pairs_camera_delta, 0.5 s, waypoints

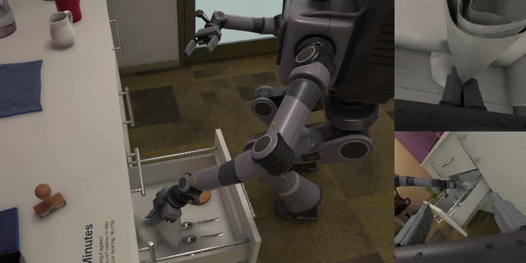R 6 -318 1500, -40 72 -57, -81 2 59, 94. L -148 283 1222, -63 61 48, 21 73 -65, 8. Camera 1181, 0 -69 -73

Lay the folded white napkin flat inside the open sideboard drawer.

R: position x=+0 y=+0 z=+0 | L: position x=-31 y=-39 z=+98 rotation rx=+4.9 ry=+0.5 rz=-0.5 grip=+1
